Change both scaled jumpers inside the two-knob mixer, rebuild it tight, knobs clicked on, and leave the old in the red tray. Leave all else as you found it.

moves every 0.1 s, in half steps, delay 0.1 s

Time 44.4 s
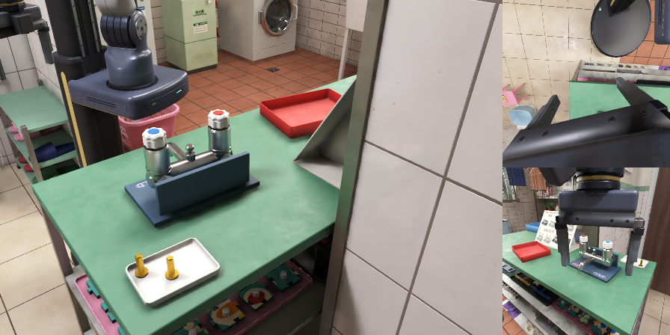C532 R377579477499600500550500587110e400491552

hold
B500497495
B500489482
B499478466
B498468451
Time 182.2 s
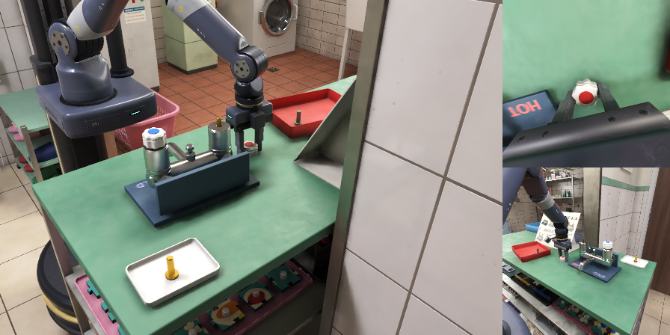C532 R501636485500600500581500558045e444522513

R496502501500500500521
hold
hold
hold
R498492499
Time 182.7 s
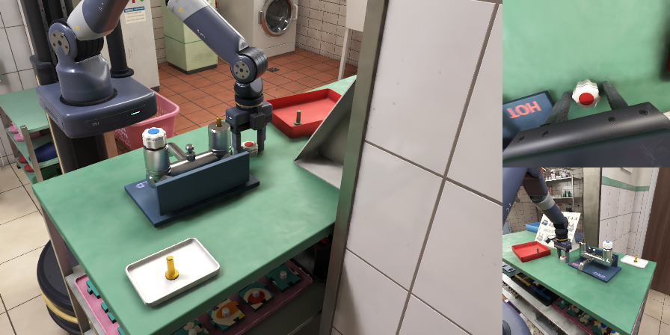C532 R501637485500600500581500558066e444522513

R498476499
R498454499
R495426497
R492406492
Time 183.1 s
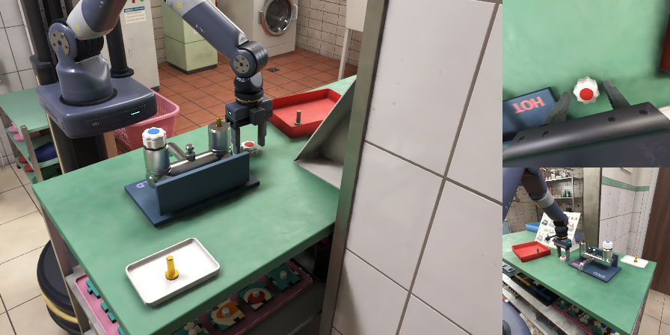C532 R501632485500600500581500558066e442520514

R483398478
R477398461
R469404448
R463414440
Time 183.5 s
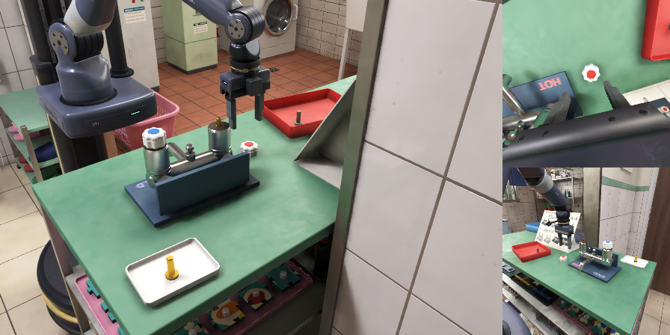C532 R498611480500600500581500558066e433511516

R457424429
R454436424
R457458429
R463480440
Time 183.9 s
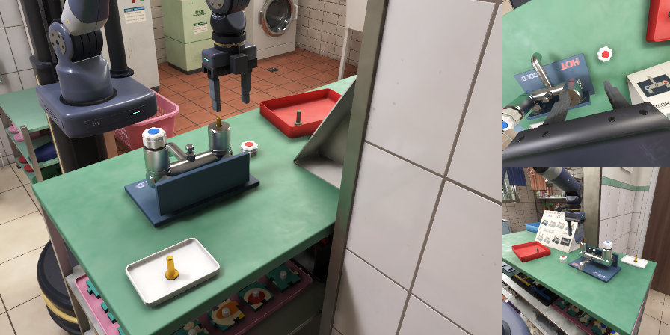C532 R490594465500600500581500558066e425507512

R475498461
R486510481
R494510493
R498506499
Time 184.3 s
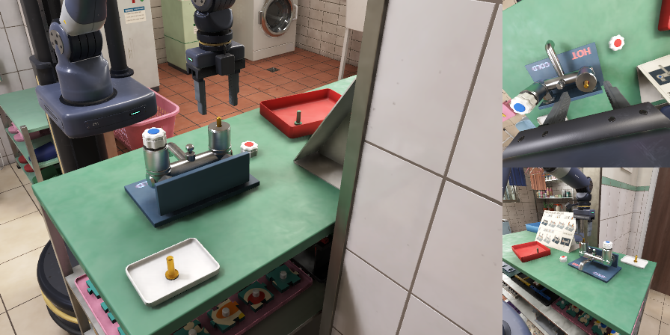C532 R484593456500600500581500558066e423508508

hold
R499500502
hold
hold
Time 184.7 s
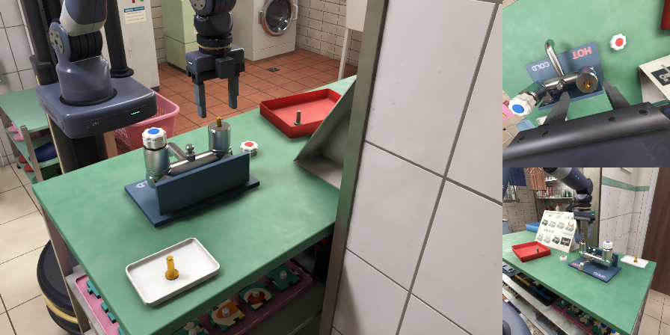C532 R484594456500600500581500558066e424508508

R498516501
R499536502
R499554502
R498562501
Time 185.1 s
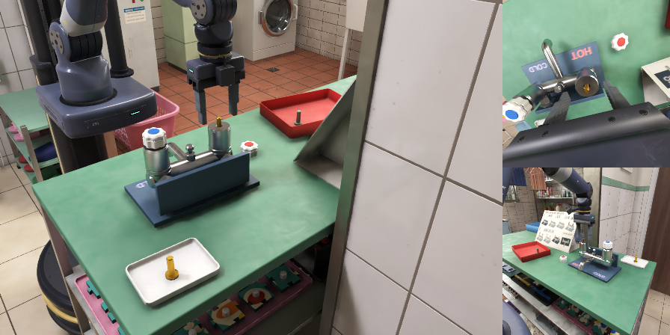C532 R485599456500600500581500558066e424509507

R498552501
R498534501
R496518501
R496508501
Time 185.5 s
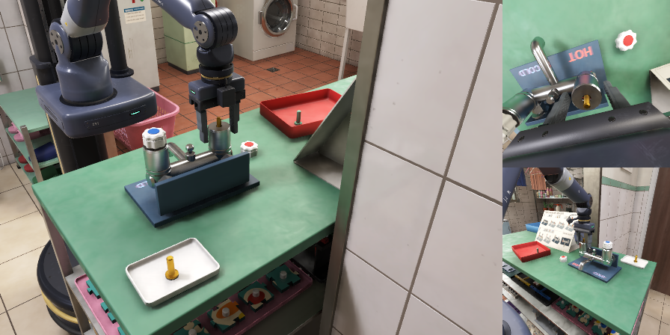C532 R485610456500600500581500558066e427512505

hold
hold
hold
R498498501500500500460
R498498501500500500460
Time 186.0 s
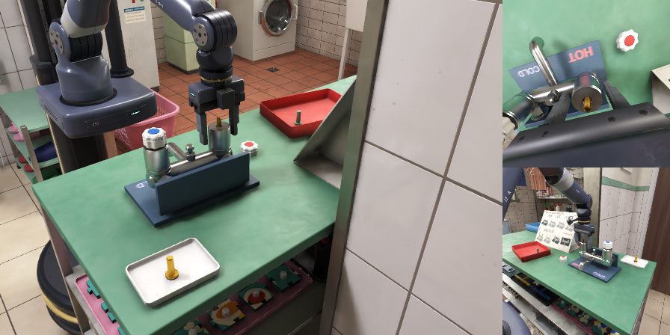C532 R484610456500600500581500558066e427512505

R498498501500500500460
R498498501500500500460
R498498501500500500490
R498498501500500500490
R498488501500500500490
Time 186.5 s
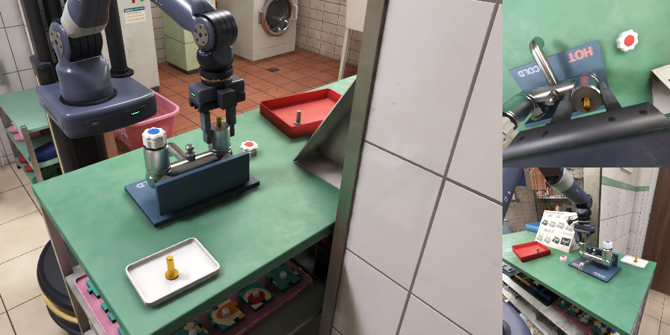C532 R485610456500600500581500558049e428512505

R498468501
R496442501
R496420501
R497420503
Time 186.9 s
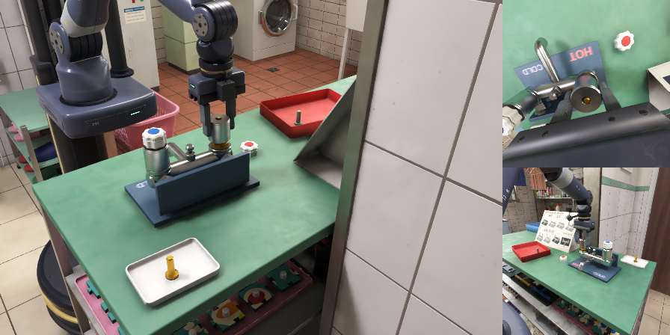C532 R485604456500600500581500558049e426510506

R496436507
R489464522
R477494546
R466526565
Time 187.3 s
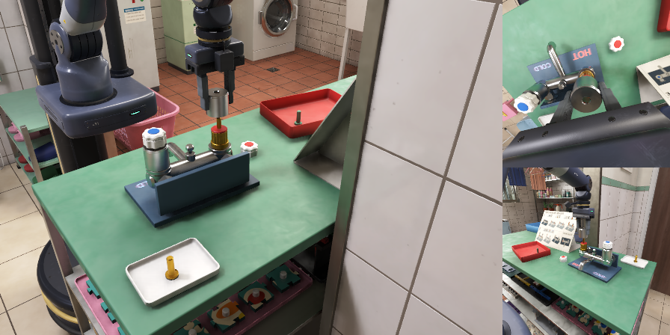C532 R484591458500600500581500558049e422506510

R463550575
R463568575
R465580570
R471588560
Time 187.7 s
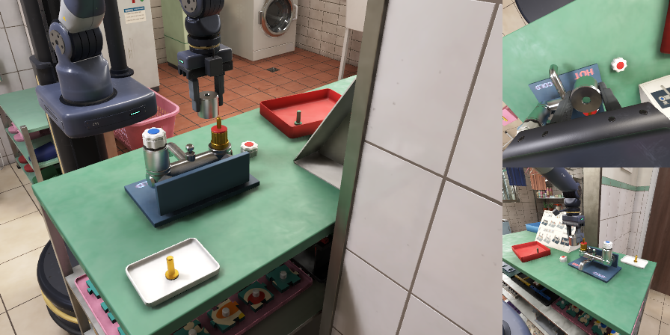C532 R477601473500600500581500558049e417501517

R474594549
R480594534
R487586520
R492570510
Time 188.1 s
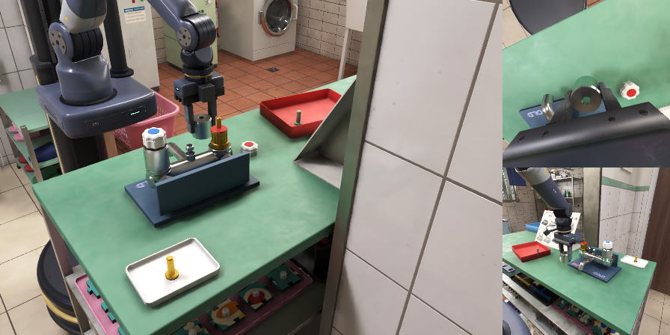C532 R471623484500600500581500558049e424504516

R497546503
R498526501
R498512501
R498504501
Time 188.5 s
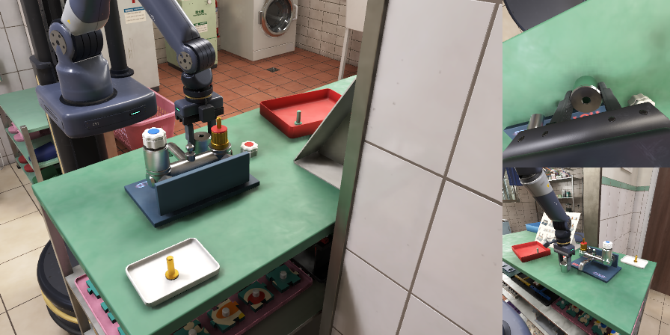C532 R471633485500600500581500558049e427507514

R498502501
hold
hold
R498502501500500500512
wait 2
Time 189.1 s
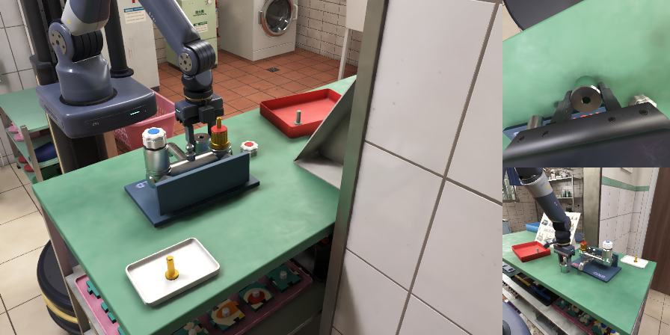C532 R471633485499600500581500558055e428508514

hold
R498488501
R498468501
R499450498499502498500
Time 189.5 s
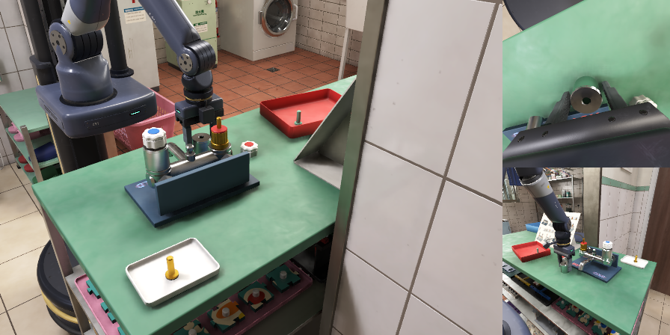C532 R471633485500600500581500558061e427507514

R501440496499506498500
R505434486500514500500
R513430472501524502500
R519430457500532500500
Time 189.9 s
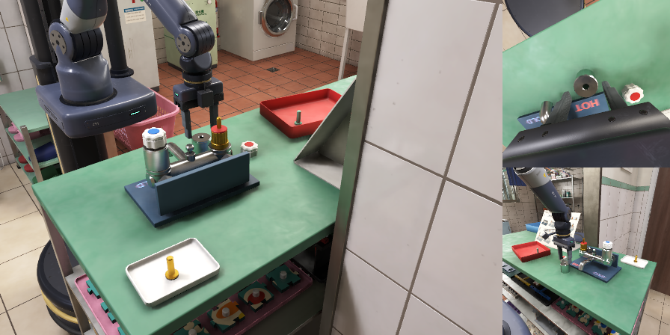C532 R471620484500600500584500554061e421502518

R520434453500536500500
R520440453500536500500
R522442450500536500500
R523446448500536500500
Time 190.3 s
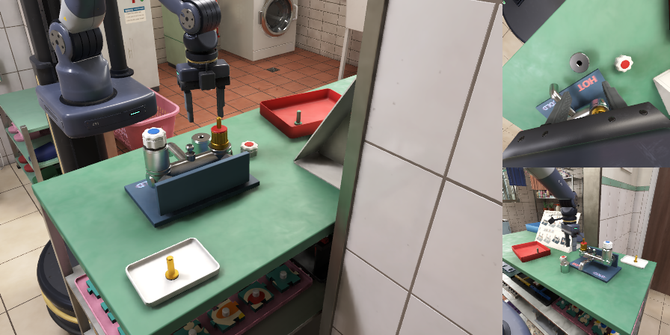C532 R476606474500600500595500531061e419501517

R525448447500536500500
R524454446500534500500
R522464446500528500500
R517480458500522500500
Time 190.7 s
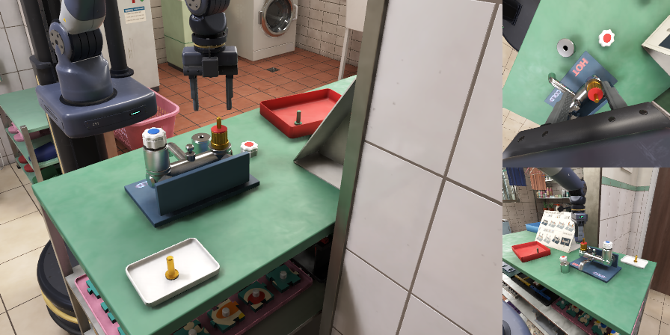C532 R482595463500600500600500504061e421504512

R510498475500514500500
R503506489
R499508498499502498500
hold
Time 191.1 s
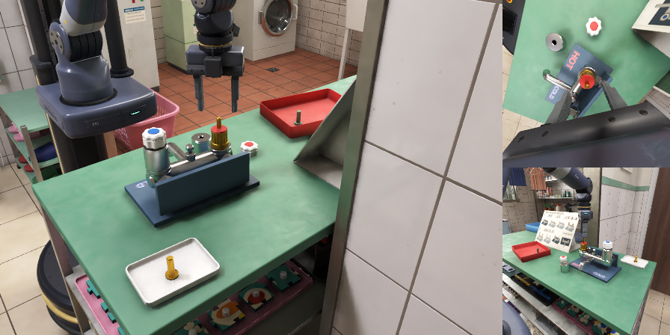C532 R484593456499600500600501493061e424508508

R498500501
hold
hold
hold
R498516501500500500490
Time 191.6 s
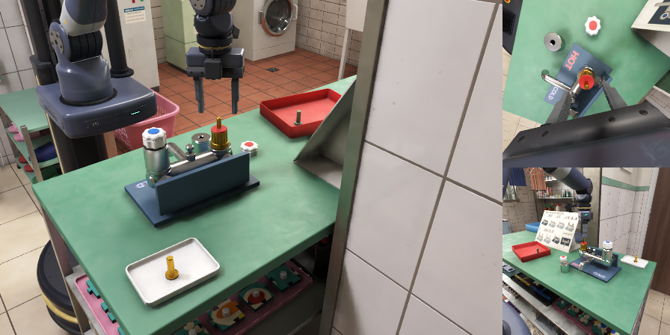C532 R485594456500600500600500493061e424508508

R498536501
R498556501
R498564501
R498556501
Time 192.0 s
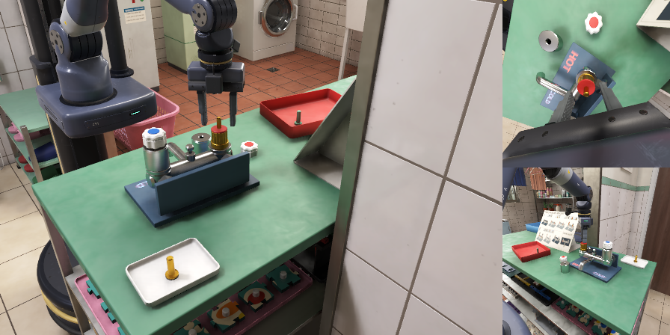C532 R485603456500600500600500493051e425510507

R498536501
R498518501
R498508501
hold
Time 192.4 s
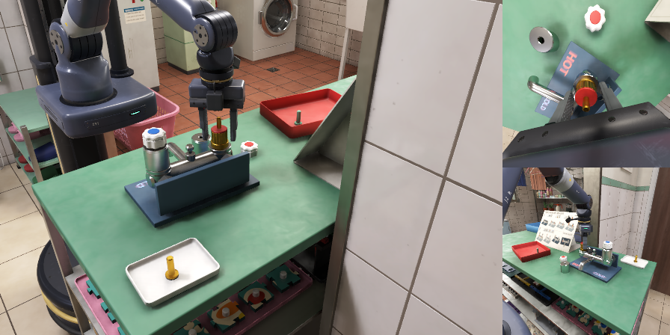C532 R485611456500600500600500493051e428512505

hold
hold
R496498501500500500460
R496498501500500500460
R498498501500500500460
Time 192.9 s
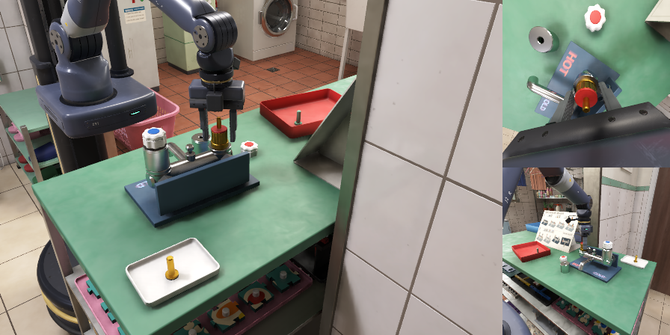C532 R485611456500600500600500493044e428512504

R498498501500500500460
hold
hold
R498498501500478500500
R498496501500436500500
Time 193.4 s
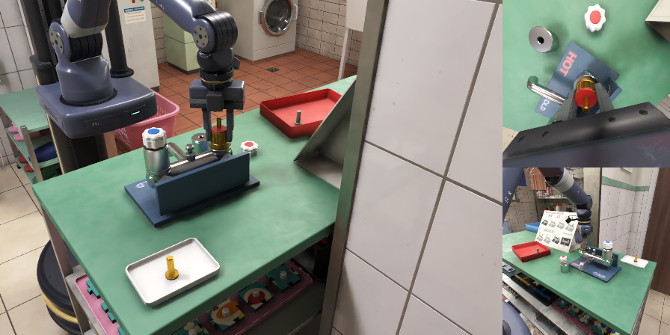C532 R485611456500600500600500493035e428512504

R498494501498404501500
R496494501498394499500
R496492501499396498500
R496492501500396500500
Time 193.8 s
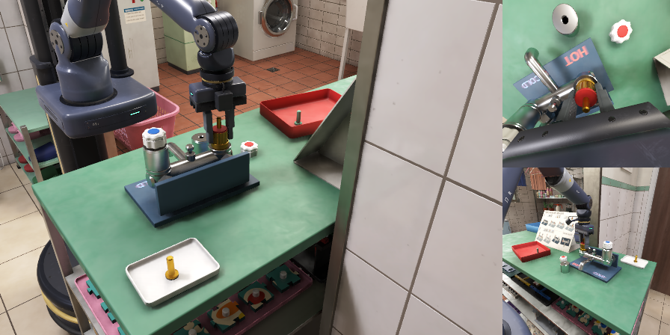C532 R485611456500600500587500550035e428512505

R496492501499396498500
R496492501499396498500
R496492499499394498500
R496492499499394498500
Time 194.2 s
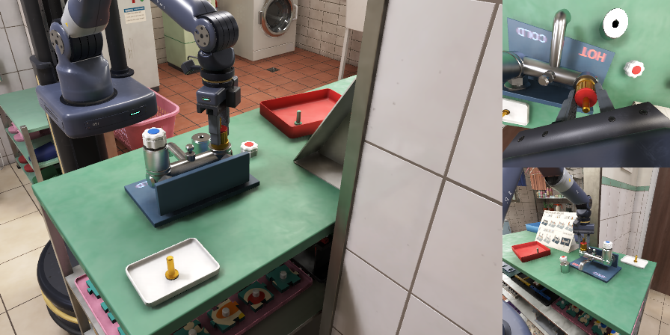C532 R485611456500600500526500596035e428512505

R496492499499396498500
R496492499499396498500
R496492499500396500500
R496492499500396500500
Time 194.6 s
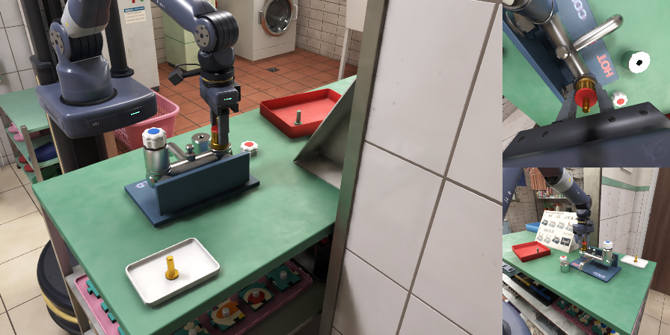C532 R485611456500600500450500587035e428512505

R495492497499398498500
R495492497499396498500
R497492497499396498500
R497492497499396498500
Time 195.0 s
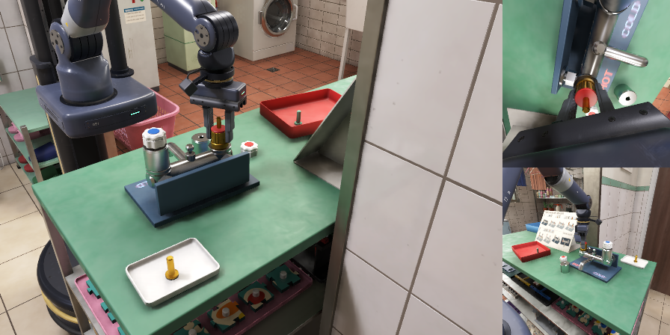C532 R485611456500600500404500527035e428512505

R497492497499396498500
R497492497499396498500
R497492497499420498500
R499492498499462498500
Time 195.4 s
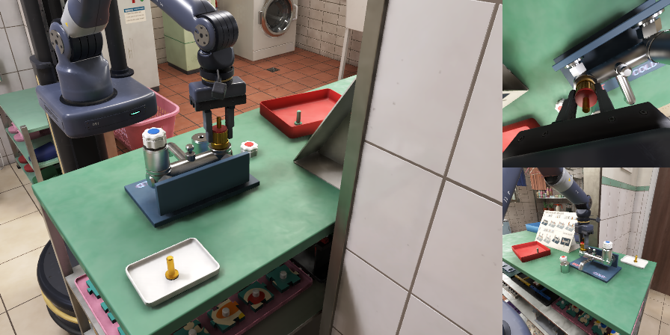C532 R485611456499600500413499451035e428512505

hold
hold
R499492498501500498511
hold
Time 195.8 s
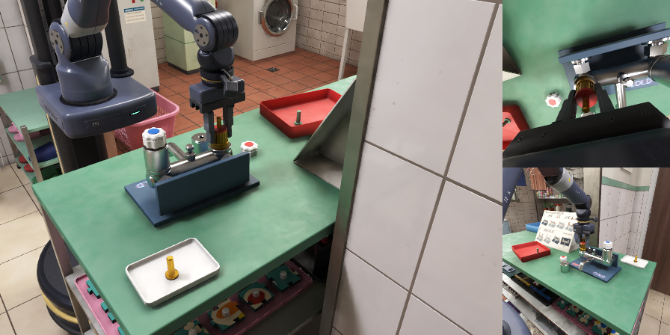C532 R485611456499600500422499437035e428512505

hold
hold
R496500501500508500500
R496500501500544500500
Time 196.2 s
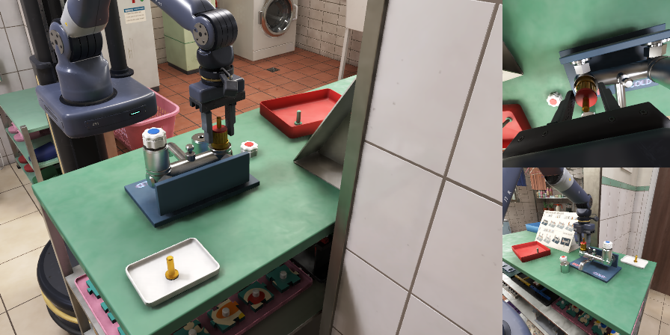C532 R485610456500600500422500437046e428512505

R498502501500582500500
R498502501500602500500
R498502501501606502500
R498500501501604502500
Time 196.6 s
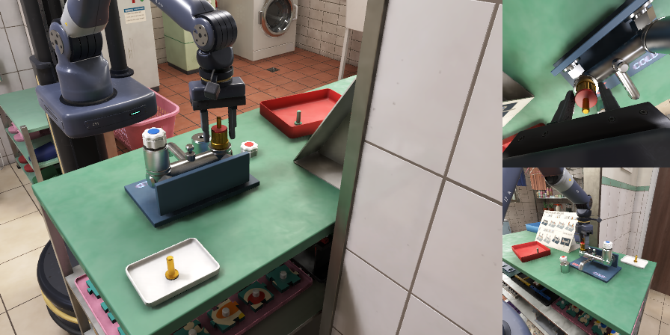C532 R485611456500600500401500483046e428512505

R498498501500606500500
R498498501500606500500
R498498501500604500500
R498498501500604500500
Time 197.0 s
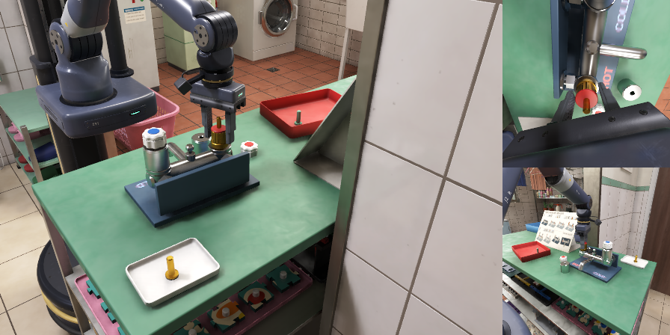C532 R485611456500600500419500559046e428512505

R498498501500606500500
R498498501500606500500
R498498501500606500500
R496498501500604500500
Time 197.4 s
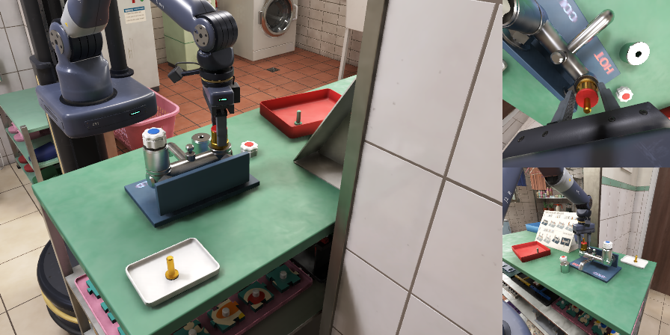C532 R485611456500600500484500599046e428512505

R496498501502604499500
R498498501502604499500
R498500501500604500500
R498500501500604500500
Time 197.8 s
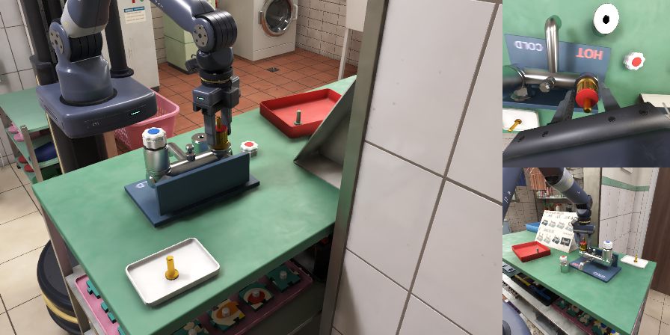C532 R485611456500600500559500581046e428512505

R499498502500606500500
R498498501500606500500
R498498501500604500500
R498498501500606500500
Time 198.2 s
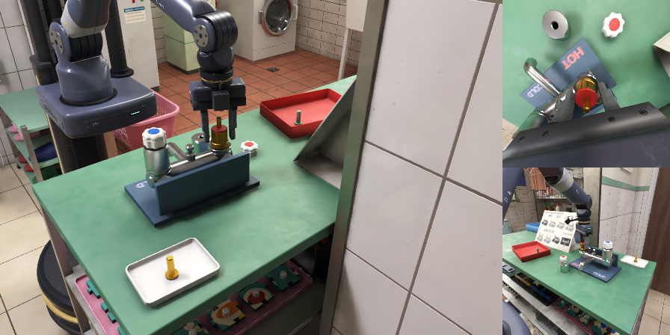C532 R485611456500600500600500506046e428512505

R498498501500606500500
R498498501502606499500
R498498501502604499500
R496498501500604500500
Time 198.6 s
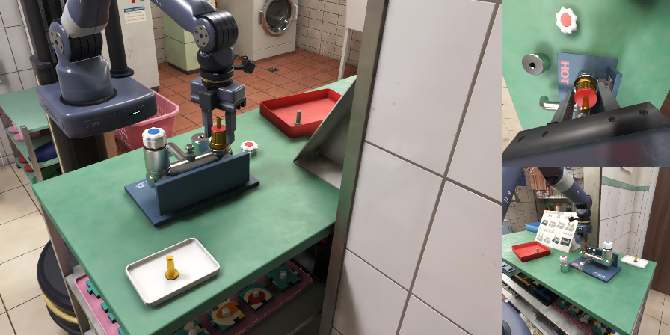C532 R485611456500600500580500440046e428512505

R496498501500606500500
R498498501500604500500
R498498501500606500500
R498498501500604500500
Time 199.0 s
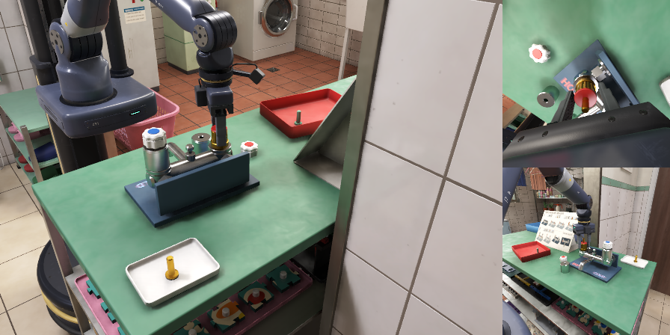C532 R485611456500600500514500401046e428512505

R498498501500598500500
R498498501500560500500
R498500501500522500500
R498500501500504500500
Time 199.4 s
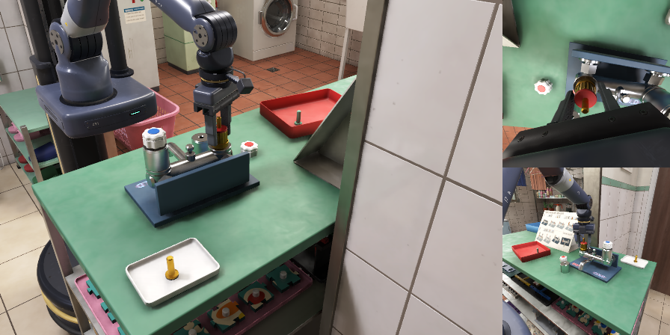C532 R485611456500600500452500412046e428512505

R498498501
hold
R498498501500498500460
R498498501500500500460
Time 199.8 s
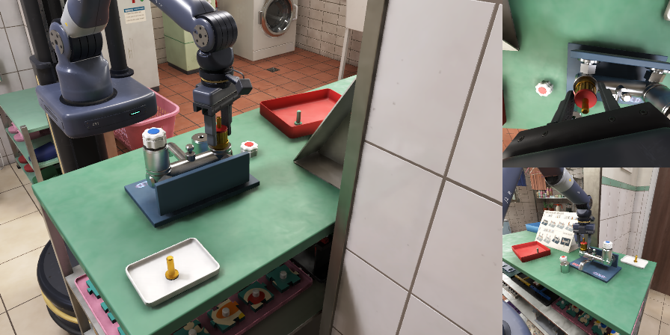C532 R485611456500600500450500413046e428512505

R498498501500500500460
R496498499500500500464
R496498499500492500500
R496496499500456500500
